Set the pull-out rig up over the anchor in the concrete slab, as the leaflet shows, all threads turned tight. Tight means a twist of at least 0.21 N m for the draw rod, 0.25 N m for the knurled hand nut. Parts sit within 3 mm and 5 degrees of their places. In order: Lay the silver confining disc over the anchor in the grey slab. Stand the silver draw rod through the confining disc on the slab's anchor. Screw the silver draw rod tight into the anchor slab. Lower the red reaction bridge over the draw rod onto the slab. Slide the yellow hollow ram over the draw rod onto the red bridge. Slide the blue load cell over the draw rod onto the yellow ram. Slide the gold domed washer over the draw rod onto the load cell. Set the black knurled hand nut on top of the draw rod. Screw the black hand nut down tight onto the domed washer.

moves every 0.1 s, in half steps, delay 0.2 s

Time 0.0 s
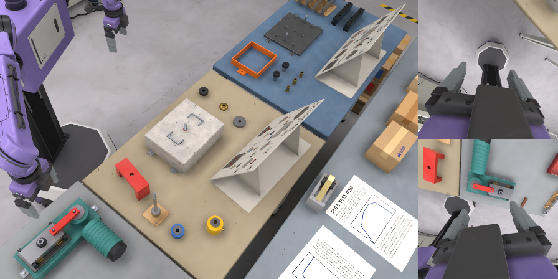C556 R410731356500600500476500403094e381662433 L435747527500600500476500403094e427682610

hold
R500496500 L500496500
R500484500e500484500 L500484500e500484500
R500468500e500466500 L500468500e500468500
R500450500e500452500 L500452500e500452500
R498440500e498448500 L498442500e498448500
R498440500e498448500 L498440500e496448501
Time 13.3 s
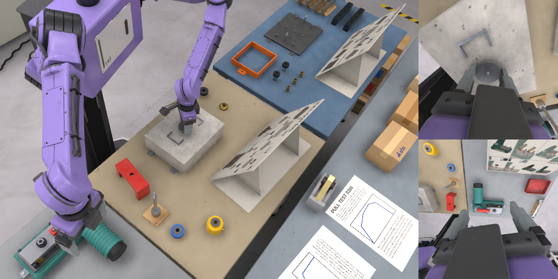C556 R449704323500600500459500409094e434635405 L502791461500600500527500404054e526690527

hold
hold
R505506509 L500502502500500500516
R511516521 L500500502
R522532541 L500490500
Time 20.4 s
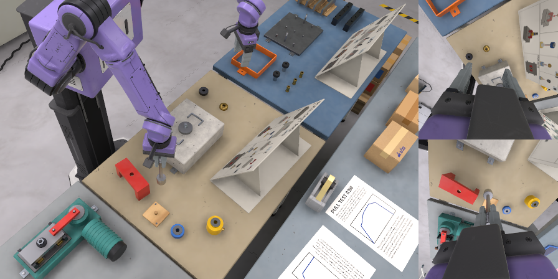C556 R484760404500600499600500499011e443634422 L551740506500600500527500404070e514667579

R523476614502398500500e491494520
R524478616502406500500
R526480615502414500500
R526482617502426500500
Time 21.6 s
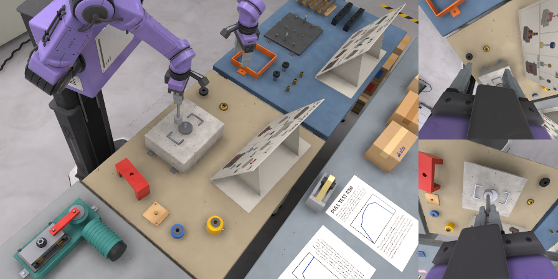C556 R496751461500600500525501597011e445635434 L552740507500600500527500404070e514667579

hold
hold
R512502498
R523504494
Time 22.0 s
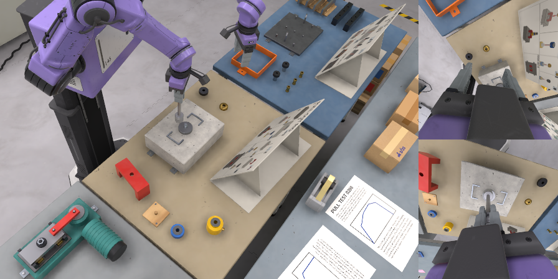C556 R496751462500600500524500597011e446635434 L551740506500600500527500404070e514667579

R531506491
R531508491
R521512493
R510514497
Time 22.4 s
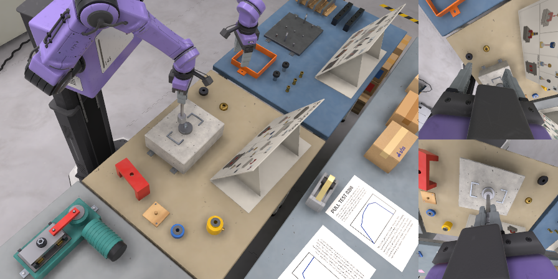C556 R500752462500600500524500597011e448637433 L551740506500600500527500404070e514667579

R500516500
R498514500
R500512500
R500510500
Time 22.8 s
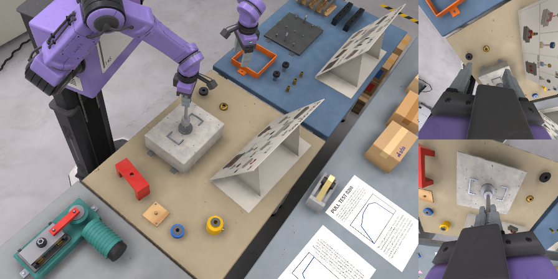C556 R502755461500600500524500597011e451639433 L552740506500600500527500404070e514667579

hold
hold
hold
R500500498
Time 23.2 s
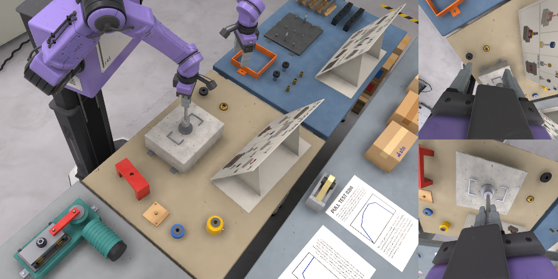C556 R502756461501600500524500597011e452640434 L551740507500600500527500404070e514667579

R498488498
R486478502
R475472506
R465478509
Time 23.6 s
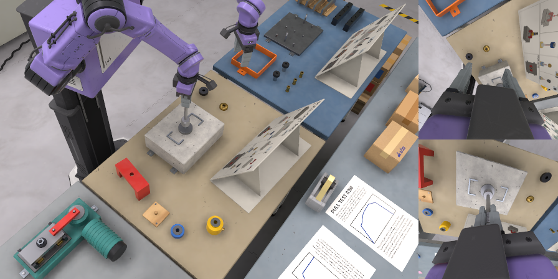C556 R502755461500600500524500597011e451639433 L552740507500600500527500404070e514668579

R467484509
R479492505
hold
hold
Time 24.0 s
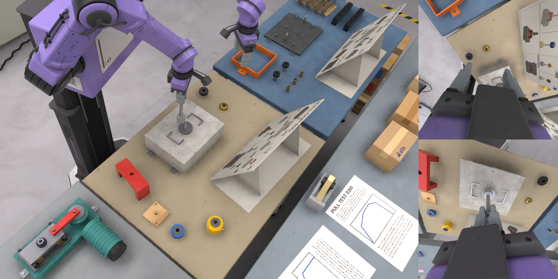C556 R497751462501600500524500597011e447636433 L551740507500600500527500404070e514667579

hold
hold
R512500496
R525504492
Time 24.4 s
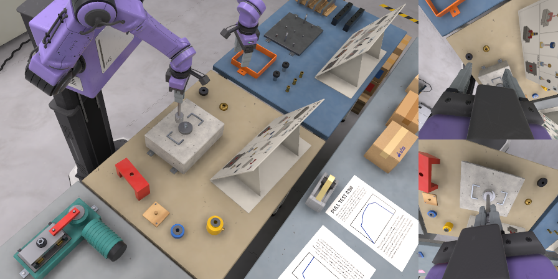C556 R496751462500600500524500597011e446635433 L552740506500600500527500404070e514667579

R535506491
R533508491
R523510492
R510514497
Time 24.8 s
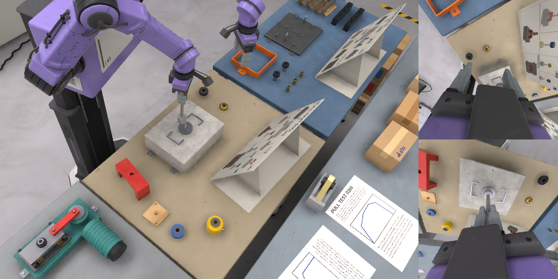C556 R500752462500600500524500597011e449637432 L551740507500600500527500404070e514667579

R500514500
R498516500e508506513
R498514500
R500510500
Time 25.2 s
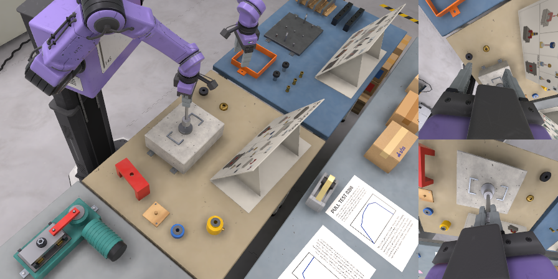C556 R503755461500600500524500597011e451639432 L551740506500600500527500404070e514667579

R500504500
hold
hold
hold
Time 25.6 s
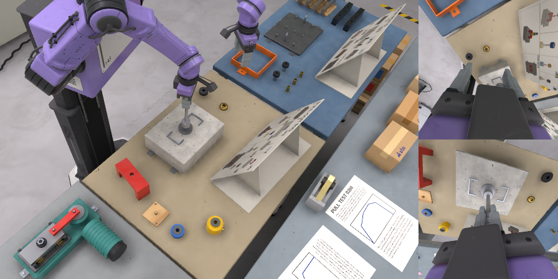C556 R503757461500600500524500597011e452640434 L552740507500600500527500404070e514667579

R500502500
R498506502
R498510502
R498508502500504500500
R498504502500522500500e504504497
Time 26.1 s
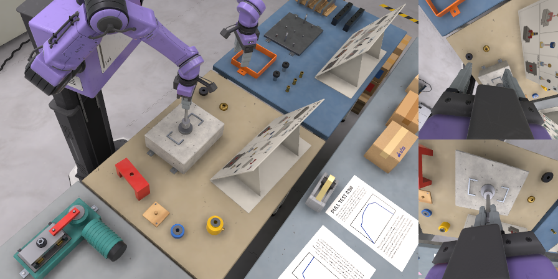C556 R503758461500600500524500597011e453640434 L551740506500600500527500404070e514667579

R498506502500546500500
R498506502500576500500e504504497
R498504502500600500500e504504497
R498504502500614500500e504504497
